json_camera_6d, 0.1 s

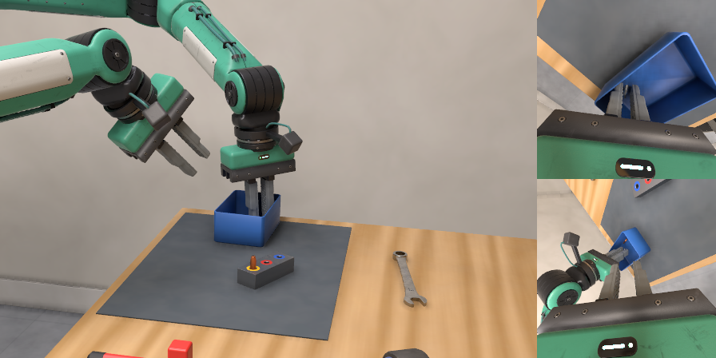R -106 -28 1058, 53 56 63, -56 79 -24, 22. L -13 60 1225, 4 95 32, -90 17 -39, 13. Camera 424, 3 -96 -28
{"right": {"position": [-0.106, -0.028, 1.058], "rotation": [0.635, 0.232, -0.737, -0.563, 0.792, -0.236], "gripper": 0.022}, "left": {"position": [-0.013, 0.060, 1.225], "rotation": [0.425, 0.270, -0.864, -0.904, 0.171, -0.391], "gripper": 0.013}}

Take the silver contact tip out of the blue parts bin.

{"right": {"position": [-0.106, -0.028, 1.058], "rotation": [0.635, 0.232, -0.737, -0.563, 0.792, -0.236], "gripper": 0.022}, "left": {"position": [-0.014, 0.060, 1.224], "rotation": [0.424, 0.269, -0.864, -0.905, 0.162, -0.394], "gripper": 0.013}}
